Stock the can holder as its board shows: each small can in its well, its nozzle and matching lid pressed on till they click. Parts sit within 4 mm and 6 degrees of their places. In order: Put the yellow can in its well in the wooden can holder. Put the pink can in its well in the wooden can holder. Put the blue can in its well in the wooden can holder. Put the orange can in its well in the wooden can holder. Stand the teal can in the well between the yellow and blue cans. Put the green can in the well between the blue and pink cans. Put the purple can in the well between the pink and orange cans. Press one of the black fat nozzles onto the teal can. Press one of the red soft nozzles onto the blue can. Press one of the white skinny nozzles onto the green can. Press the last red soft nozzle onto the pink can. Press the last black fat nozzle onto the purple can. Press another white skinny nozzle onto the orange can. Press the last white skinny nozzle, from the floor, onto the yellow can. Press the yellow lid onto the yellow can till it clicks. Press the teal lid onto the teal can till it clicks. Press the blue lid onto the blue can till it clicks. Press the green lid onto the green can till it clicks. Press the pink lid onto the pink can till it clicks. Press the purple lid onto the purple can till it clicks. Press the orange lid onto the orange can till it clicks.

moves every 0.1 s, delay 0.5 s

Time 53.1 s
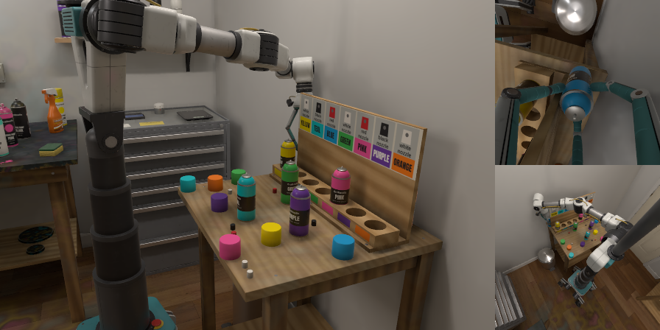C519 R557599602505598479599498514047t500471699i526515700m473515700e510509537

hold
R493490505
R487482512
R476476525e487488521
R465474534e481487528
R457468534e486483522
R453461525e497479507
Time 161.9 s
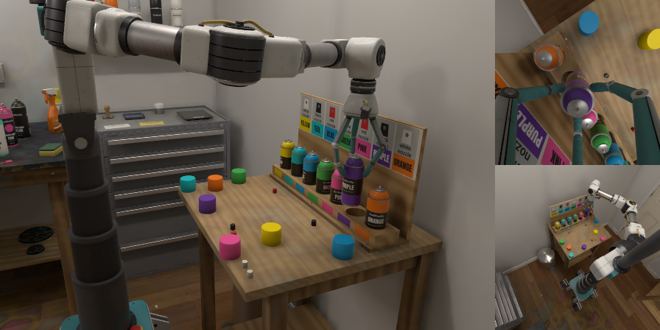C519 R573581491499600500420499560046t500470698i525515699m476515699e496505439

hold
R498503501e501499503
R497508502
R497512502t500518496i473485491m525484491
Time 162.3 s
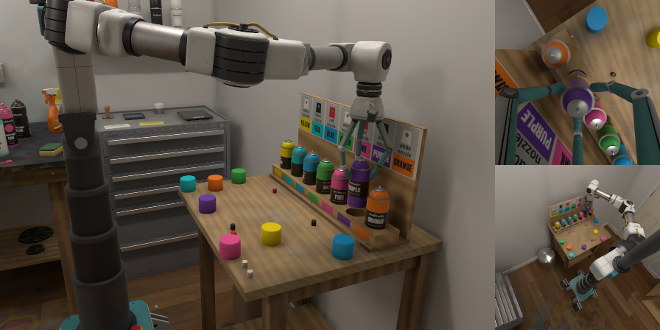C519 R576583491500600500420500560046t500470698i525515699m476515699e497506442

R497514501
R498518501
R498521500
R498521501
R498519501
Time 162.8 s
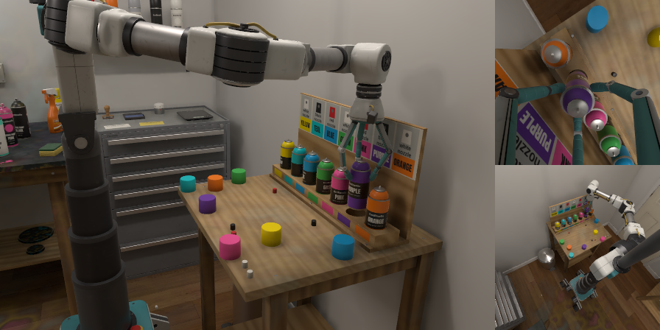C519 R576585491500600500420500560046t500470698i525515699m476515699e497506442

R498513500
hold
hold
hold
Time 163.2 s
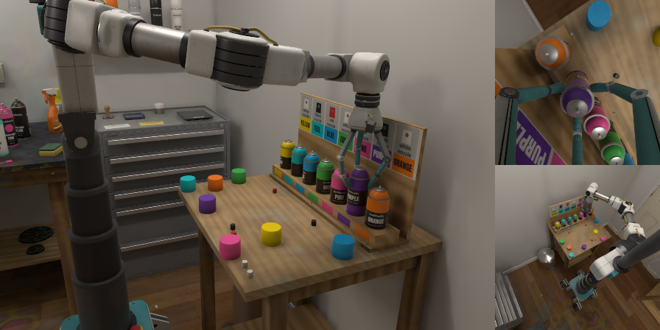C519 R576591492500600500420500560046t500470699i525515699m475514699e497508443

hold
R498498501t500514497i481488494m520489494
Rt500505499i493496498m507496498
Rt500499500i500501500m499500500
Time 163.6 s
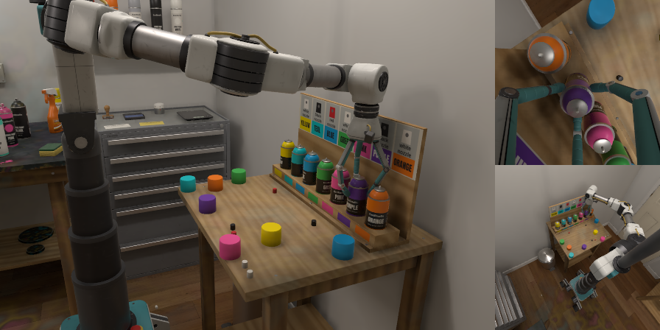C519 R576596491500600500420500560046t500470699i525515699m475514699e497511444

Rt500499500i501501500m499500500
Rt500498500i501501500m499501500
Rt500498500i502501500m499501500
Rt500495500i505503500m494504500
Rt500495500i506503500
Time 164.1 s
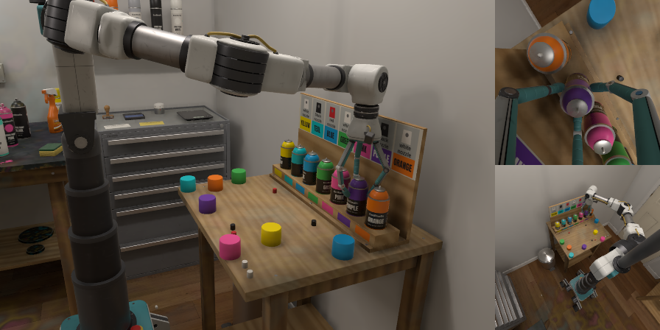C519 R576597492500600500420500560047t500469699i525515699m475514699e497511444

Rt500497500
Ri502500500m498501500
hold
hold
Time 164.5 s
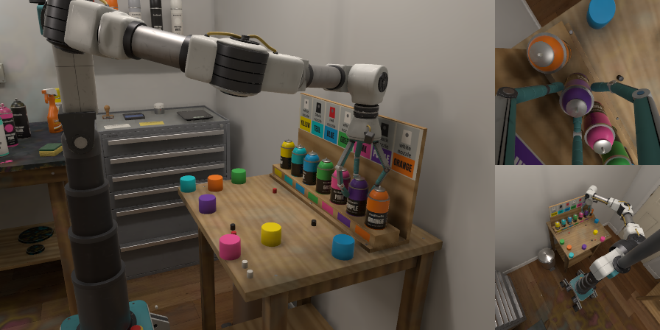C519 R576596492500600500420500560052t500466699i527517699m473515699e497511444

R498487501t500505500i496497500m505497500
R497475501t500510500i491495500m510495500
R489461501t500511500i490494500m510494500
R477458501t500498500i490494500m510494500
R461474503t500502500i495497499m506497499e489488468
R448498503t500509498i491495497m509495497
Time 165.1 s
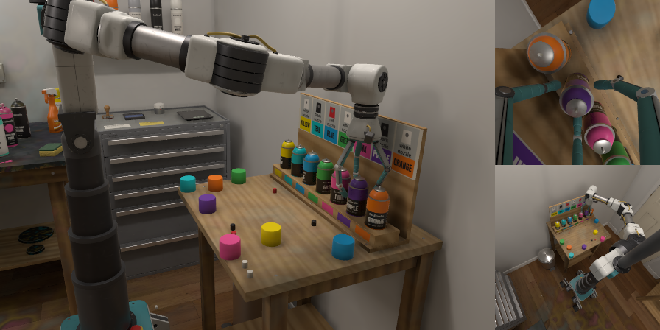C519 R576596492500600500420500560063t500462699i533519699m467519699e497511444

R442522504t500511499i495497498
R443536504t500508498i493496498m507496498
R453545504t500507499i493496499m507496499
R464549503t500500502i501501503m498501503
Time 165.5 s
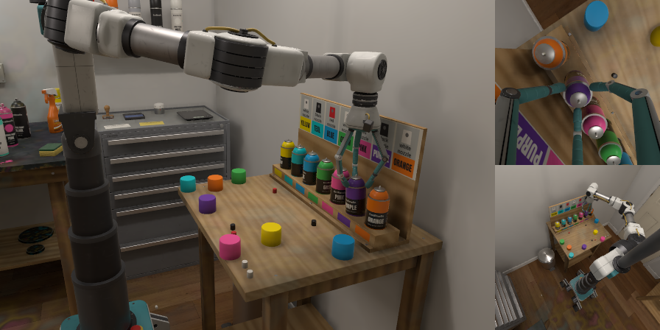C519 R574588492501600500420500560043t500470699i523513700m477513700e496508440

R477545502t500499503i503502503
R488537501t500499501i500500501m499500501
R494523501t500510497i487493496m512493496
Rt500501500i501501500m499501500
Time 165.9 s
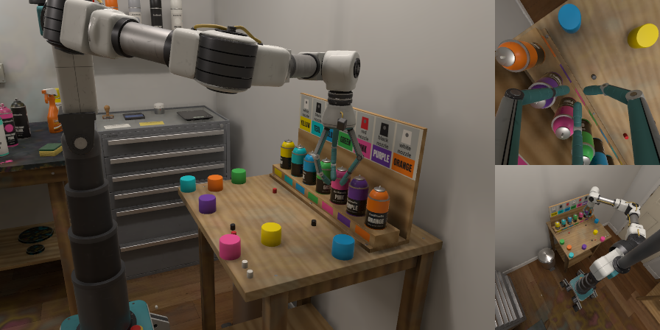C519 R558590493501600500420501560024t500479698i515509697m486508697e491508429

R498503501t500498501
hold
hold
hold
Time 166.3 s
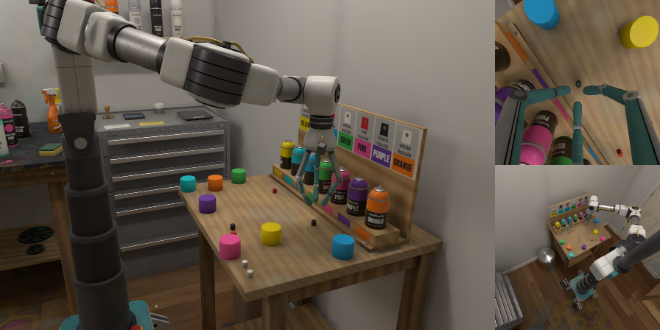C519 R549605493500600500420500560023t500480700i515509699m485509699e488513426

R499509500
R499518500
R498525500
R498524500
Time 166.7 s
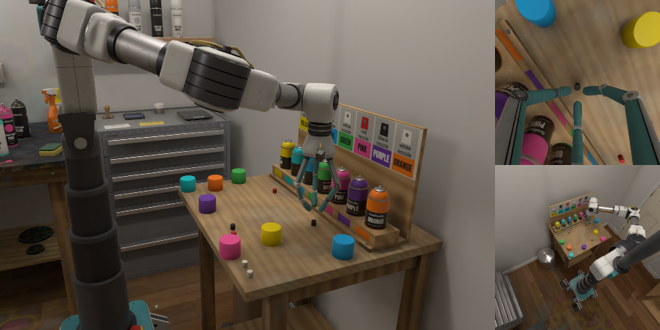C519 R549608493500600500420500560023t500482699i515509699m485509699e488515427

R498517500
hold
hold
hold
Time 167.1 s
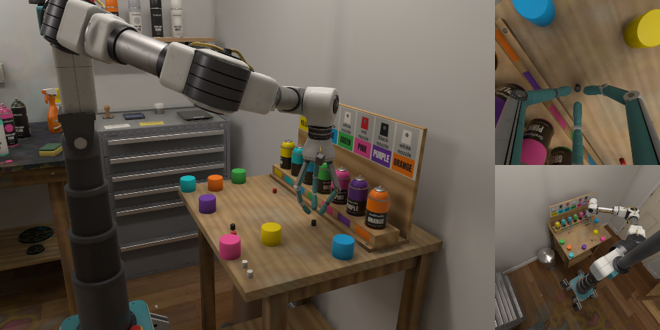C519 R549612493500600500420500560024t500482699i516509699m485509699e488516427

hold
Rt500502500i498499500m502499500
Rt500504500i497498500m503498500
Rt500504500i496498500m503498500
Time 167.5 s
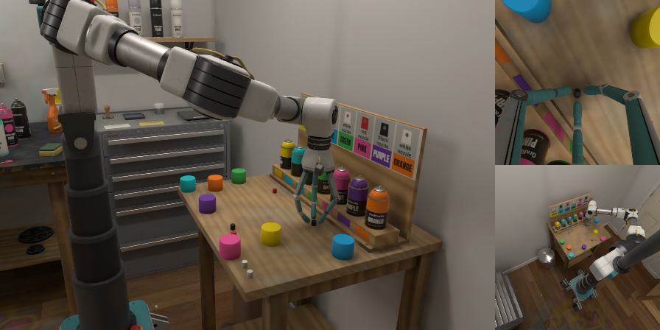C519 R549617493500600500420500560024t500482699i516509699m485509699e488519428

Rt500504500i497498500m503498500
Rt500504500i497498500m503498500
Rt500504500i497498500m503498500
Rt500504500i496498500m504498500
Rt500502499i497498499m503498499
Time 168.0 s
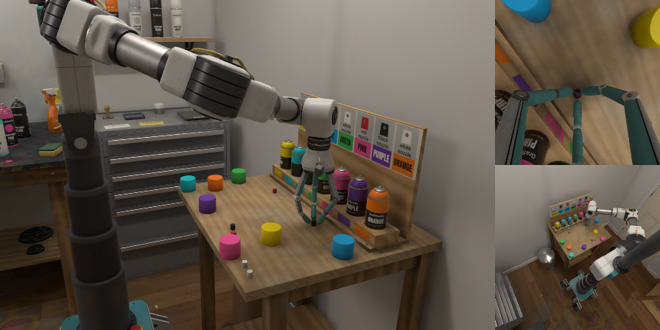C519 R549617493500600500420500560018t500485699i513508699m487508699e488519428

Rt500508497i490494496m510494496
Rt500514495i482490492m518489492
Rt500512495i484491492m516490492
Rt500507497i491495496m509494496
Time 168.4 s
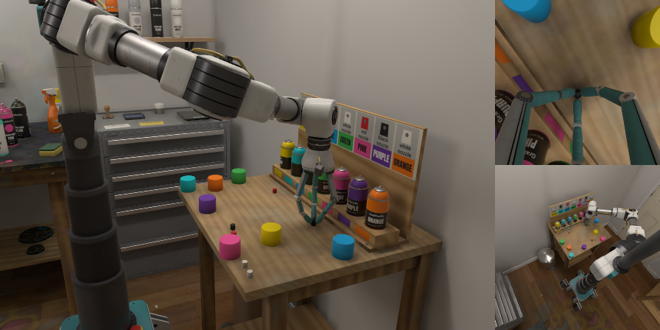C519 R549617493500600500420500560011t500489699i510506699m489506699e488519428

Rt500508497i490494496m511493496
Rt500510497i489493496m512493496
Rt500511497i487492495m513492495
Rt500512496i485492494m514491494
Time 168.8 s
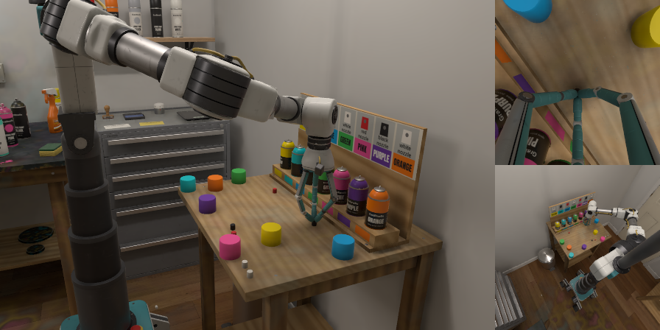C519 R549617493500600500420500560002t500493698i506504698m494504698e488518428

Rt500513495i484491492m516490492
R498499501
R498490501
R498478501e501489496
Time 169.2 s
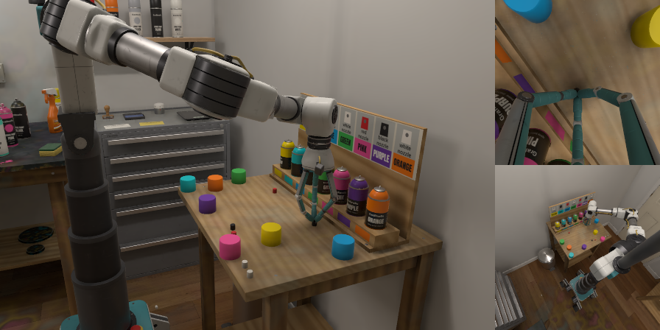C519 R549617493500600500420500560002t500492698i506503698m494504698e488518428

R499460502
R498447505
R498441516
R497443529
R497452544
R496461556
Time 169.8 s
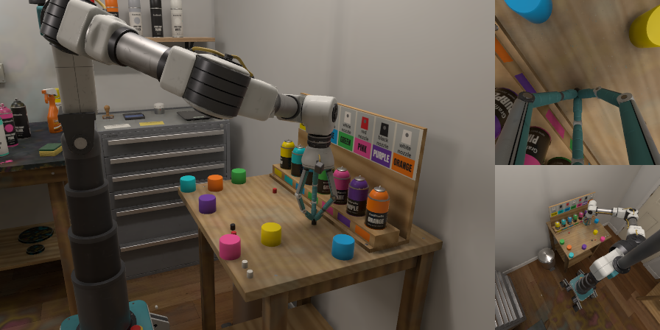C519 R549615493500600500420500560002t500493698i506504698m494504698e488517428

R496470563e521494542
R496474566e521494547
R496476567
R496477567
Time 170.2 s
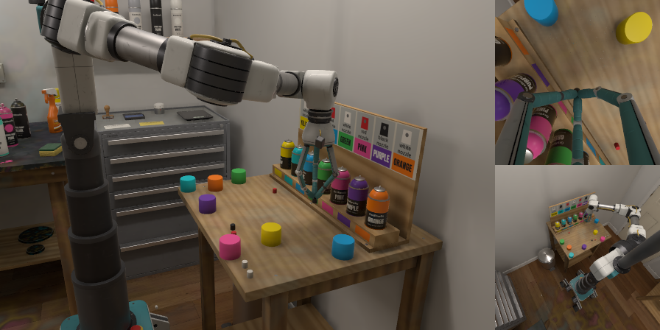C519 R549598497501600500420500560002t500493698i506504698m494504698e489511427

R495477567
R496476566
R496476567
R495478566e509491559
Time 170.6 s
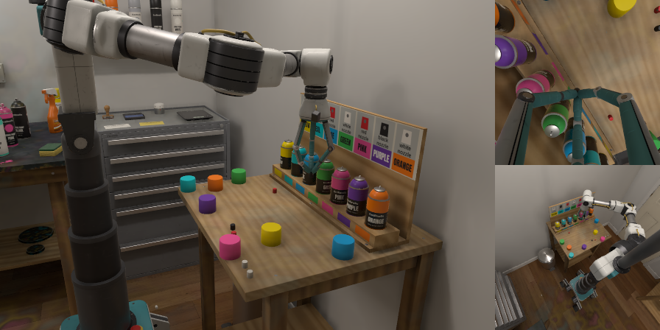C519 R548588515500600500420500560002t500493698i506504698m494504698e496509439

R495481565e506489558
R495486559
R496497544
R497508527
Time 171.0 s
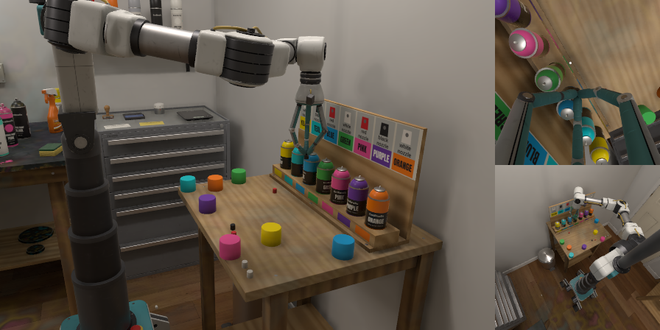C519 R547581536500600500420500560002t500493698i506504698m494504698e501508456

R499510513
R499507504
hold
hold
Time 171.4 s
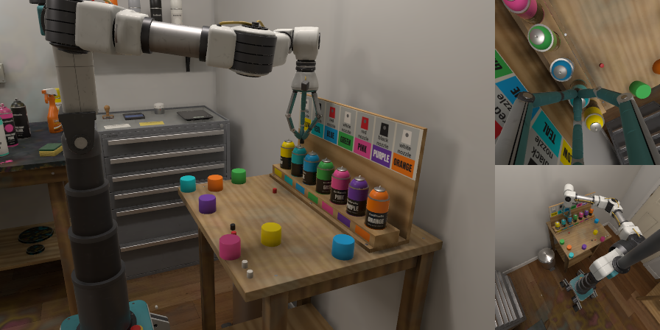C519 R546575556500600500420500560002t500493698i506504698m494504698e503505475

hold
hold
R499502501
R499504501
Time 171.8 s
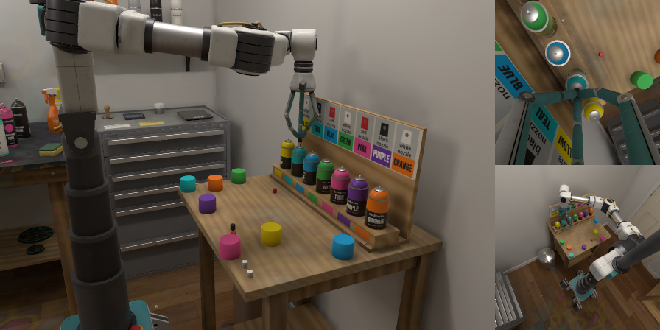C519 R546577563500600500420500560002t500493698i506504698m494504698e503506481

R498506501
R498506501
R498507501
R498508501
R499511501
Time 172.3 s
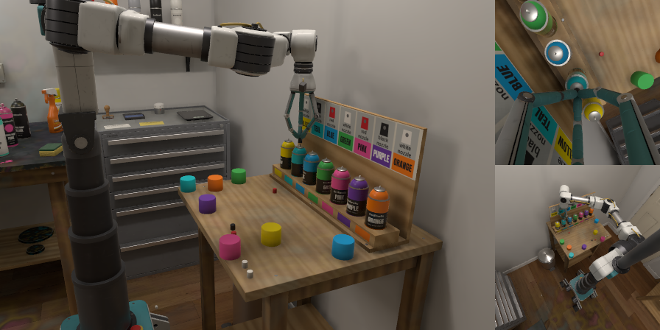C519 R546578563500600500420500560002t500493698i506504698m494504698e503506481

R499513500
R498515500
R498516500
hold
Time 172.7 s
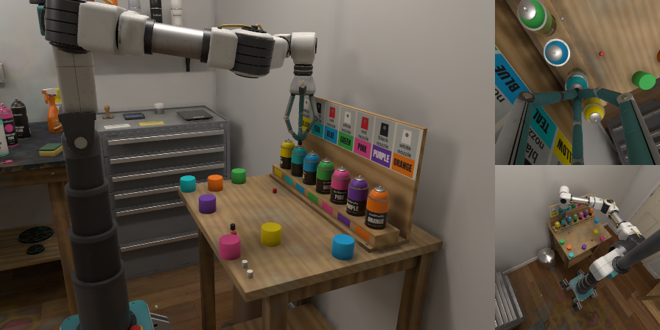C519 R546579563500600500420500560002t500493698i506504698m494504698e503507481

hold
R498510501
R498506501
R498502501
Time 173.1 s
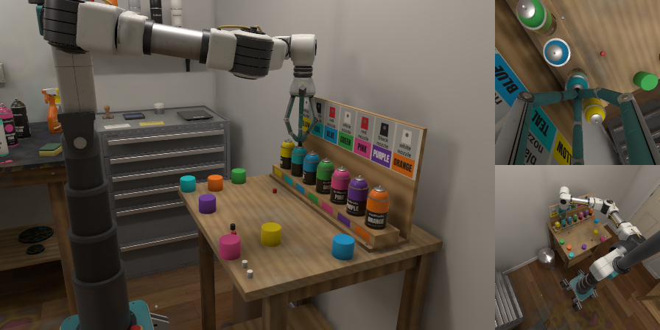C519 R546581563501600500420501560002t500493698i506504697m494504698e502508482

R498498501
R498495500
R498493500
R498491500
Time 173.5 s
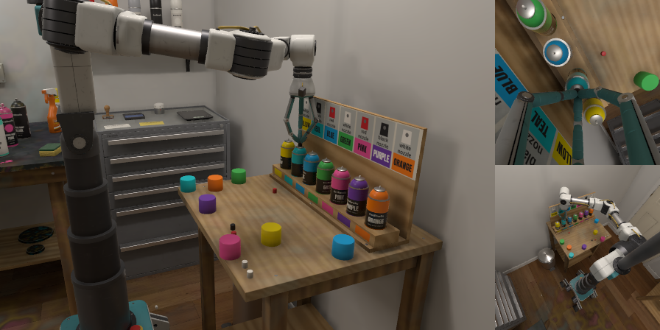C519 R546581563501600500420501560002t500493697i506504697m494504697e502508482

R498490500
hold
hold
hold
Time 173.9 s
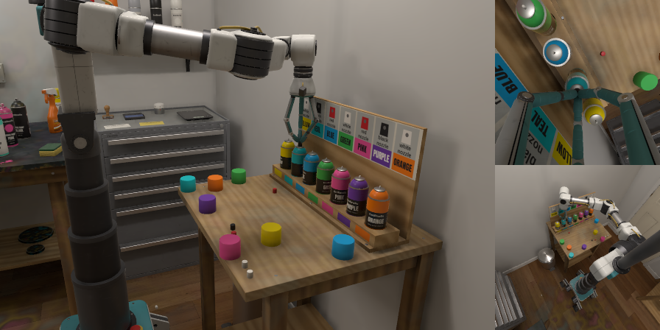C519 R546581564500600500420500560002t500493698i506504698m494504698e502508482

R498497501
hold
hold
hold
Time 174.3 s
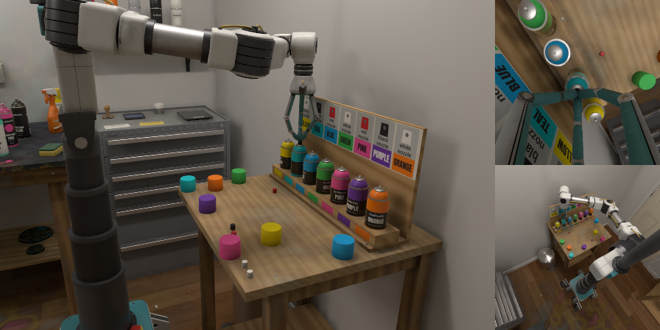C519 R546579563500600500420500560002t500493698i506504697m494504698e503507482

R498502500
R498506500
R498507500
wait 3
R498498501
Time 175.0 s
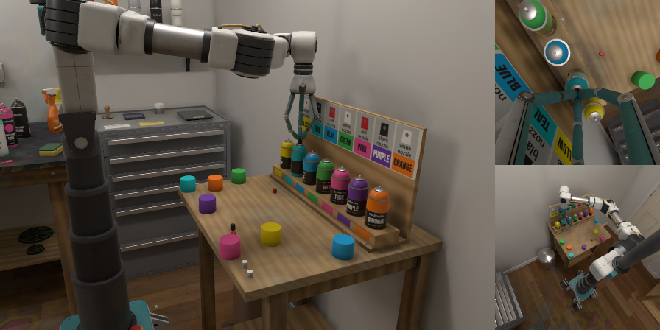C519 R546579564500600500420500560002t500493698i506504697m494504698e503507482

hold
hold
R499497500t500507497i490493495m510493495
R499496500t500497500i501500499m499500499
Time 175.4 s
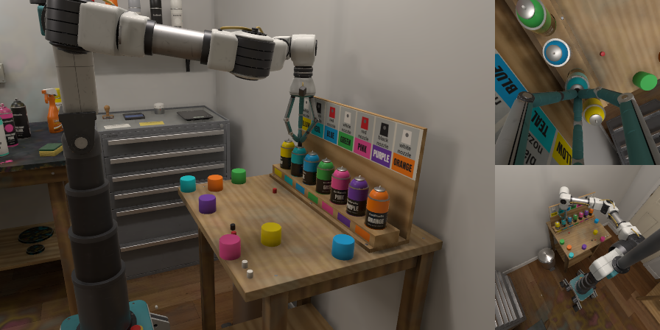C519 R546581563500600500420500560002t500493698i506504697m494504698e502508481

R499493500t500490502i509505502m491504502
R498491500t500489502i511506502m489506502
R498492500i508505502m492505502
hold
R499497501
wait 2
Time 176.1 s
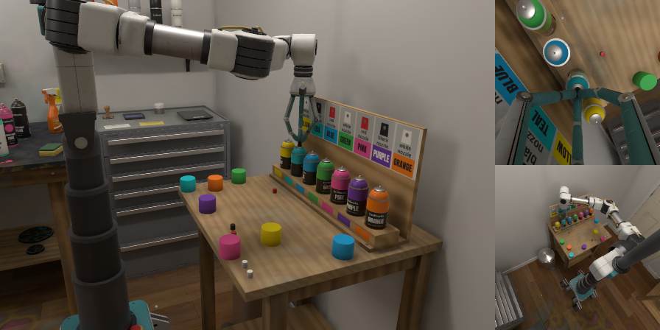C519 R546580563500600500420500560007t500489698i508505697m492505698e502508482

R492495497
R485495492
R473507483e500505471
R462525475
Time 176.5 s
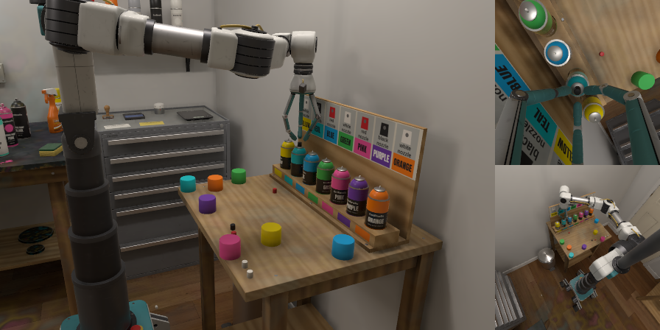C519 R546578563500600500420500560024t500481700i516509699m484509699e503507481

R456540471
R455549471500500501500
R462554476
R470557482
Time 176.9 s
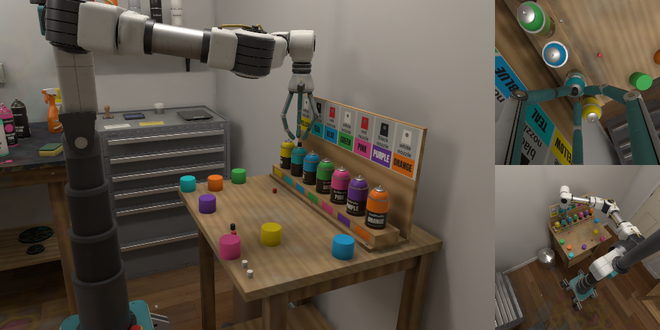C519 R543578562500600500420500560024t500481700i516509699m484509699e503507480

R481552489
R489541494
R495525498
R497513500
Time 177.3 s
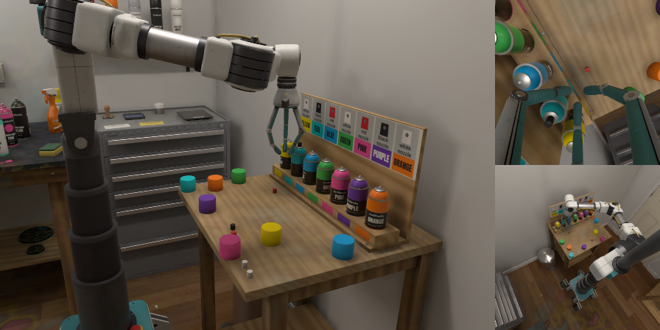C519 R531590553501600500420500560024t500481700i516509699m484509699e502512467

hold
hold
hold
hold
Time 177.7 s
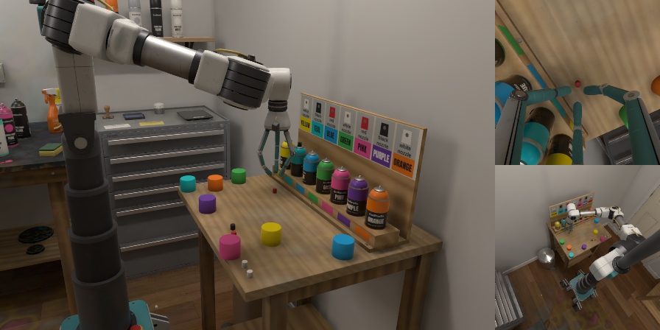C519 R525606549500600500420500560024t500481700i516509699m484510699e499521462

R498509500
R499518500e498506502
R498525500e497509503
R499524501e497509504
R499517501
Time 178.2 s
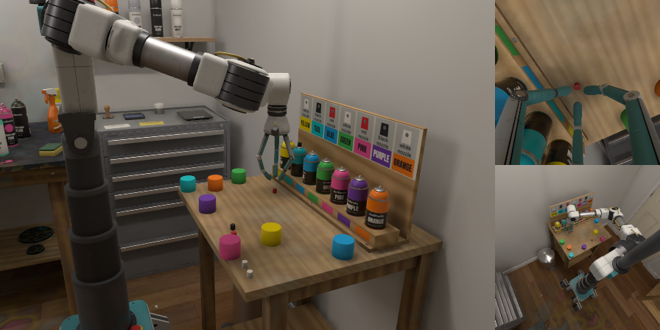C519 R525608549500600500420500560024t500481700i516509699m484510699e498523462

R499509501
hold
hold
hold
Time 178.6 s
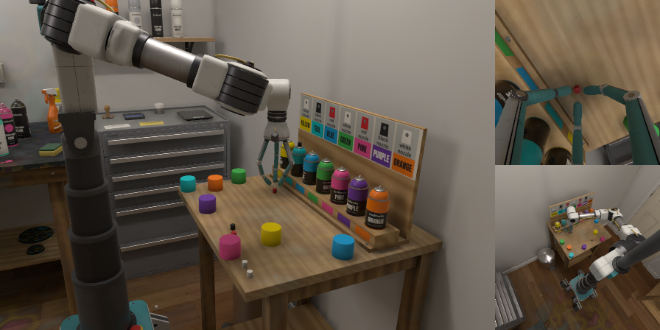C519 R525613549500600500420500560024t500481700i516509699m484509699e498524463

hold
Rt500505500i496498500m504497500
hold
Rt500505500i496498500m504497500
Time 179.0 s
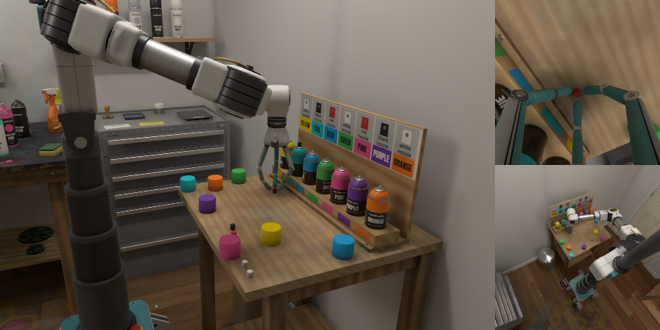C519 R525617549500600500420500560024t500481700i516509699m484510699e497526464

Rt500505500i496498500m504498500
Rt500505500i497498500m504498500
Rt500505500i497497500m504498500
Rt500503499i497498499m504498499
Rt500507497i491495496m509494496
Rt500506497
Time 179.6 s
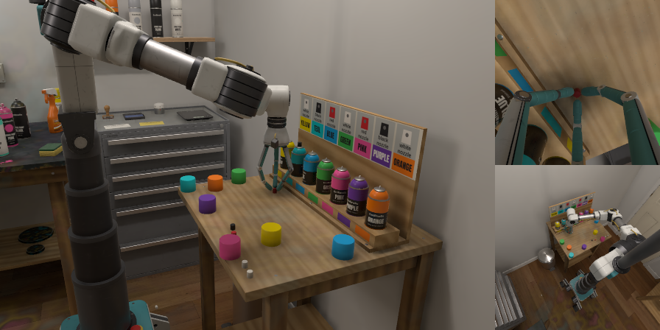C519 R525617549500600500420500560015t500486700i512507699m488507699e497526464

Rt500506498i492495497m508495497
Rt500506498i492495497m508496497
Rt500507498i491494497m510495496
Rt500508497i489494496m511494495
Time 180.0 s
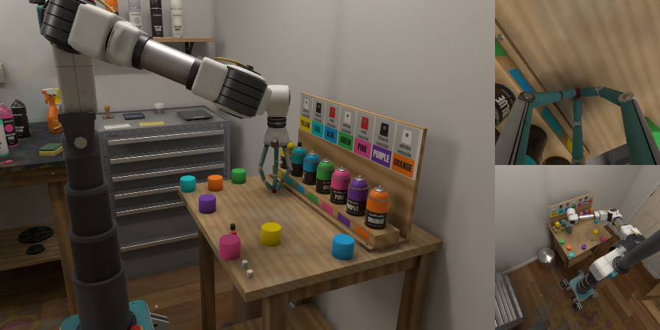C519 R525617549500600500420500560009t500490700i510506700m491506700e497526464

Rt500509497i488493495m512493495
Rt500510496i487492494m514492494
R498494500t500511496i485491494m515491494
R498483500t500512495i484491493m516490493
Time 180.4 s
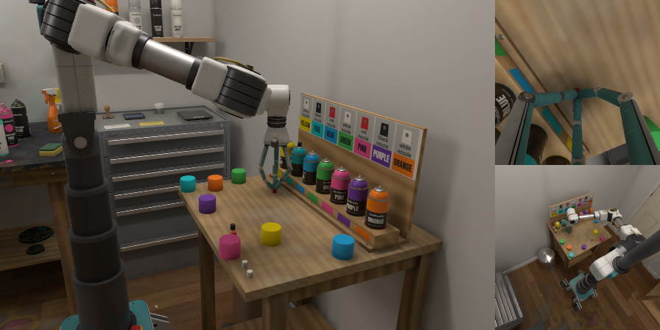C519 R525617549500600500420500560002t500494698i507504698m494503698e497526464

R500466500t500513495i482490492m518489492
R502449500
R509438499
R519435497
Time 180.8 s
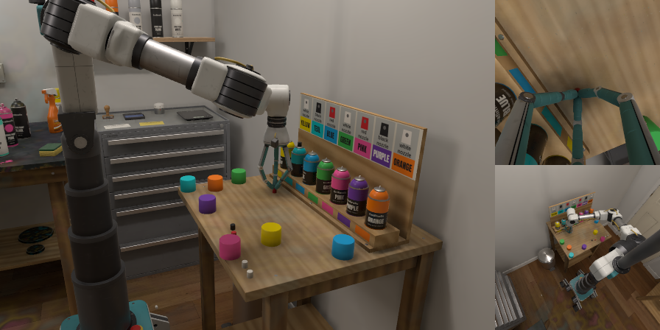C519 R525617549500600500420500560002t500494698i507504698m494504698e497526464

R532438495
R544445493e508469505
R551452492e508471511
R554457492
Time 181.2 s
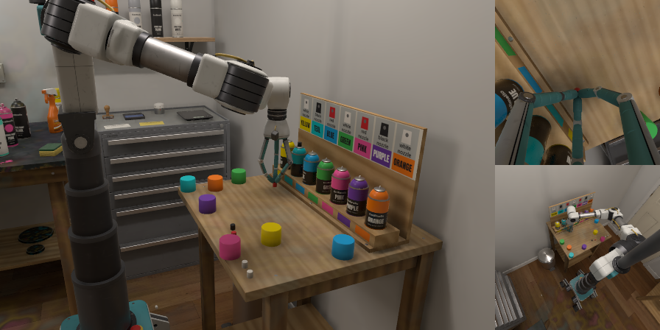C519 R525609549500600500420500560002t500494698i507504698m494504699e498523462

R548466493
R538478494
R524488496
R512495498
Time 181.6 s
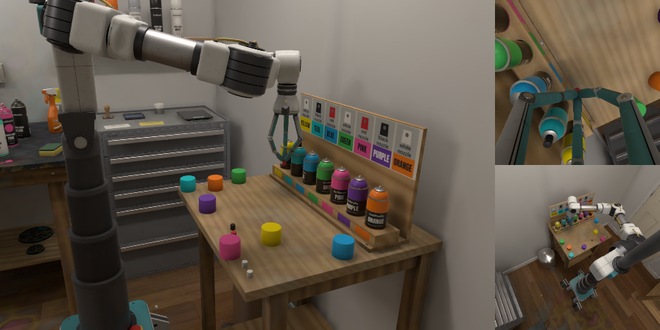C519 R534590548500600500420500560002t500494698i507504698m494504699e501513462

hold
hold
hold
hold
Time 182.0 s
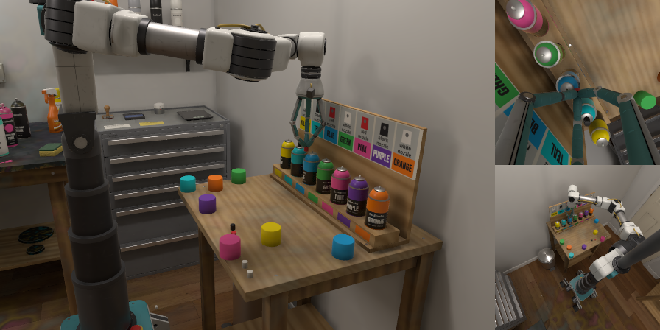C519 R550578545499600500420499560002t500494698i507504698m494504699e503506466

R499501500
R499504500
R499506500
R499507501
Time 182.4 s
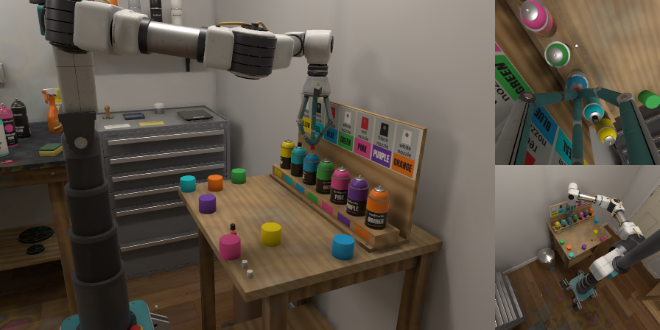C519 R553577545500600500420500560002t500494698i507504698m494504699e503506468

R499507501
R499509501
R499511500
R499513500
R499514500
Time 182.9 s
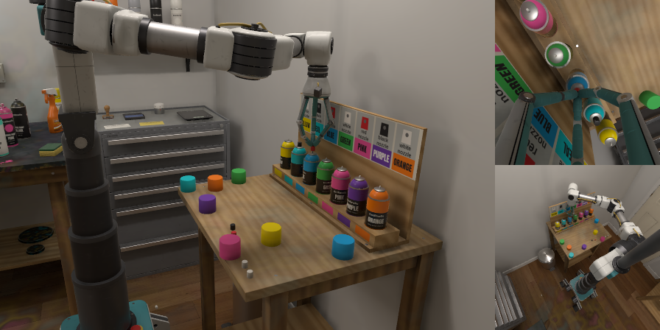C519 R554579545500600500420500560002t500494698i507504698m494504699e503506468

R499516500
R499514500
hold
R499510500
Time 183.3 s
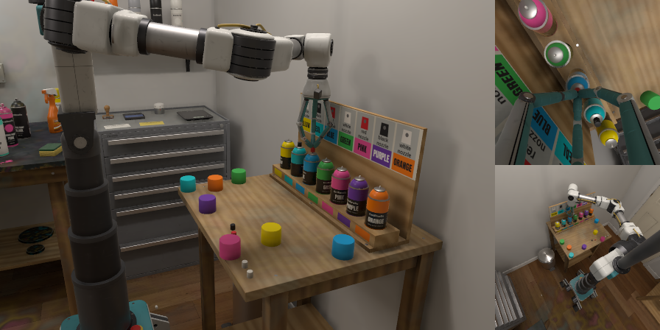C519 R554580545500600500420500560002t500494698i506504698m494504699e503507468

R499506500
R499502500
R499499500
R498496500
